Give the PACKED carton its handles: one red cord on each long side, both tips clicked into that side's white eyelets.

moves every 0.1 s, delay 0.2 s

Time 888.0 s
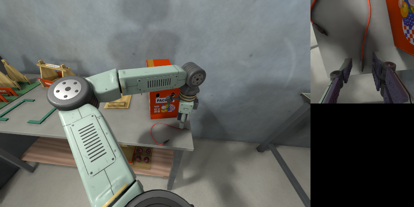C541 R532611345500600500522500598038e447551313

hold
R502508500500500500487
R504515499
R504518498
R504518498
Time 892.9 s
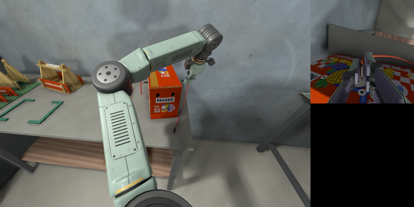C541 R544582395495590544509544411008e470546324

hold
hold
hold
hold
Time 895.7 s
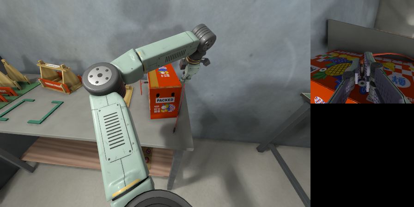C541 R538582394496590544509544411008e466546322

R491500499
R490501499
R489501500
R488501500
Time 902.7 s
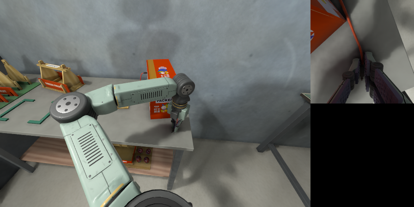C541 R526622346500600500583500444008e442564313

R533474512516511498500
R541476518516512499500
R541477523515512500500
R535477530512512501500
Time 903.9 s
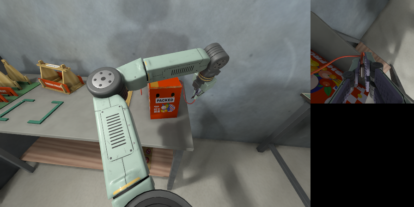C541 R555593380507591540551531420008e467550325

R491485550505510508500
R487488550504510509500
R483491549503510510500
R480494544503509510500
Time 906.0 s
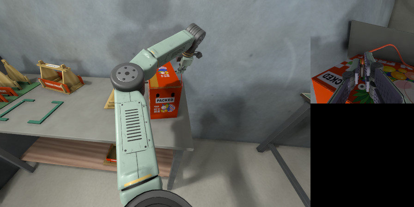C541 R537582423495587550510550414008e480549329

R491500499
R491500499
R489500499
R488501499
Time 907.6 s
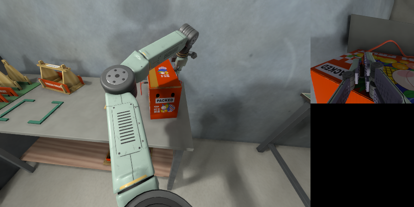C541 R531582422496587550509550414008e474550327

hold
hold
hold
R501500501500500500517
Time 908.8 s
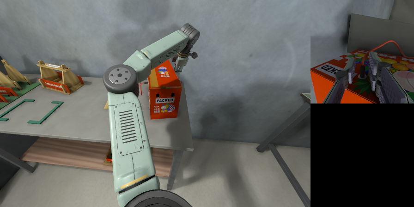C541 R532582423495587549509550414025e475550328

R528477486e517498503
R535478486e524499505
R533484488
R525488491
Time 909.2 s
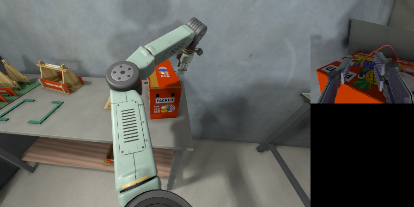C541 R539575419495587550509550414049e479548328

R513494496
hold
hold
hold
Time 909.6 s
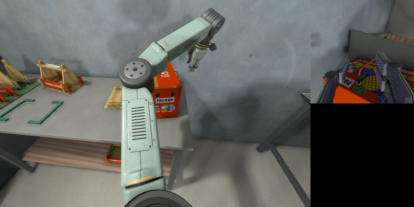C541 R549570415495587549509550414050e487546329

hold
hold
hold
hold
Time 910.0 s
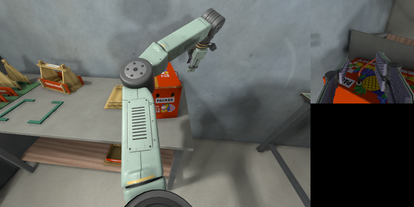C541 R549570415495587549509550414050e488546329

hold
hold
hold
hold
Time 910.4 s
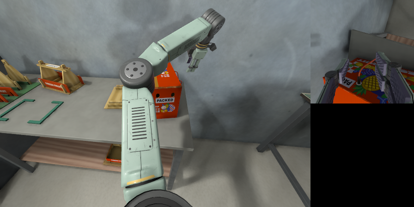C541 R549570415495587549509550414050e487546329

done
